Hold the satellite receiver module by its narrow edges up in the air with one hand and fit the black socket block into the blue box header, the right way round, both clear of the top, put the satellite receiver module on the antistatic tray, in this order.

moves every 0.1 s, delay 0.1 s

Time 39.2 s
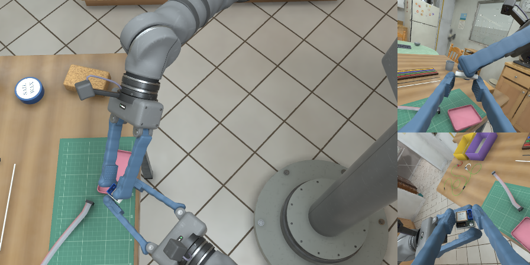C567 R466685303474555421437552557035e525681419 L465692306423503564564492577035e585701219

L500500500500500500490
hold
hold
hold
hold
R500500500500500500515
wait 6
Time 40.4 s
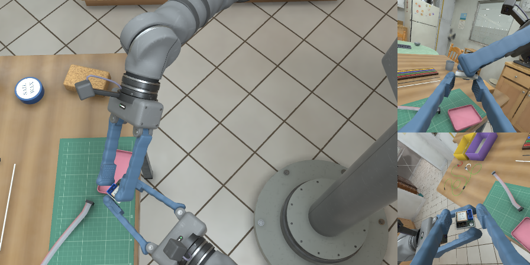C567 R466685303474555421437552557050e525681419 L465692306423503564564492577035e585701219

hold
R499495505
R498485513e499494507
R496480518502498501500e497487508
R493482517505496502500
R488493512510493504500
R483504506514490505500
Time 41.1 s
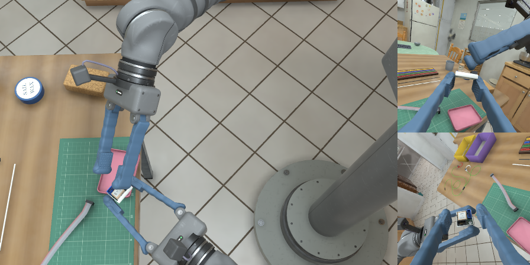C567 R465680307474556421435550557050e525678421 L465692306423503564564492577035e585701219

R480516503517488506483
R479525502518487507500
R479532502518487507500
R479537503518487507500
R479541503518487507500
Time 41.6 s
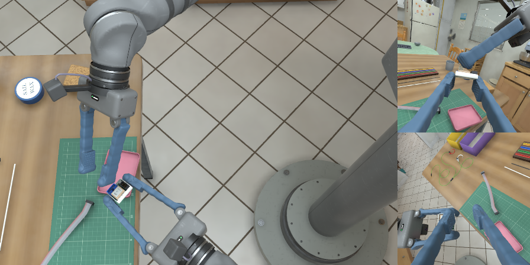C567 R457687309481571432422531554033e520666414 L465692306423503564564492577035e585701219

R479543503518487508500
R479543503518487508500
R480543503518488508500
R482543502516490507500
R485542500512492505500
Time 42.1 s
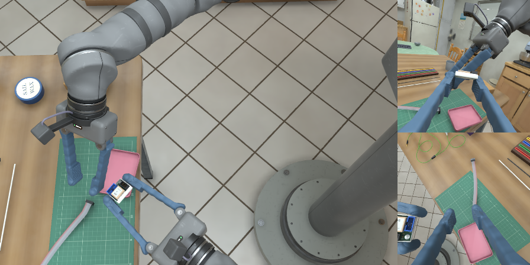C567 R448705310485585449410510543033e518661400 L465692306423503564564492577035e585701219

R489542497508495504500
R493542495504497502500
R496534495
R498521497
hold
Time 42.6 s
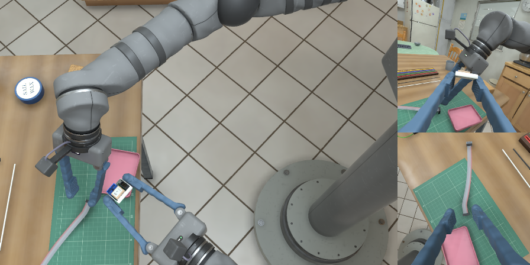C567 R443722309485589458407501536033e519664388 L465692306423503564564492577035e585701219

hold
hold
R499508499499500501500
R499517498497500501500
R499523497496500501500
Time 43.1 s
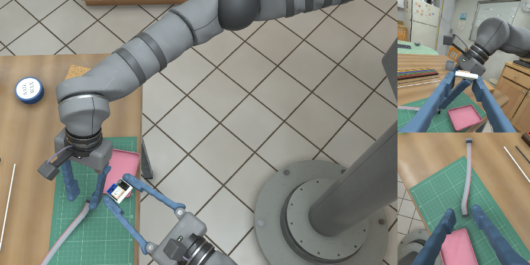C567 R443725309484589458407500536033e519665388 L465692306423503564564492577035e585701219

R499522497497499501500
R499517497498499501500
R499513498
hold
hold
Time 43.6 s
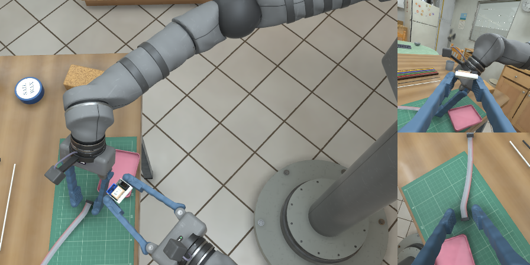C567 R443733308483587454406500535033e521671387 L465692306423503564564492577035e585701219

R500501499
R500500499500500500468
hold
R500500500
hold
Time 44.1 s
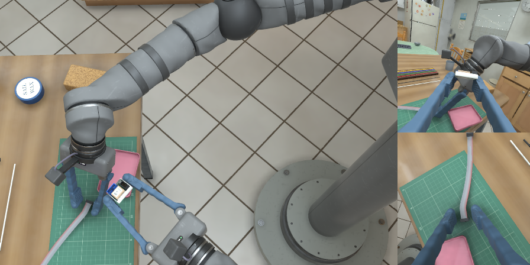C567 R443734307483587454406500535021e521671386 L465692306423503564564492577035e585701219

hold
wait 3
R500489500500501500500 L498500500493501504500
R501478501499502499500 L497499501487503507500
R502472502497504497500 L495499501482504510500e486466485
R503474504494508494500 L495499500480505510500
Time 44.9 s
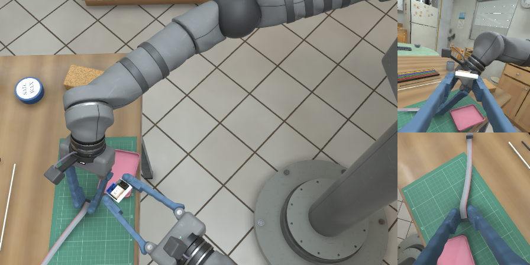C567 R443731307483587454407501536016e520670388 L465692306424504565565499576035e584699218

R505479504491512491500 L495499500479504510500
R506481505489514489500e500507521 L495499500479504510500
R507483506488516487500 L495499500479504510500
R506484507488516487500 L495499500480505510500
R506483506488517487500 L495499500480505510500
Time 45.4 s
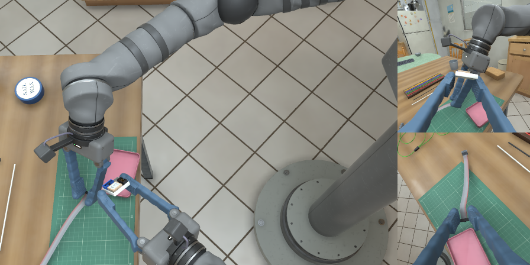C567 R445722309485583447415517550016e520670396 L463691306427512567567531568035e578685213

R506484506488516487500 L495499500480505510500
R506484506487516487500 L495499500479505510500
R506484506487516487500 L495499500479504510500
R506484507487517487500 L495499500479504511500
R506483507488517487500 L495499500480504511500
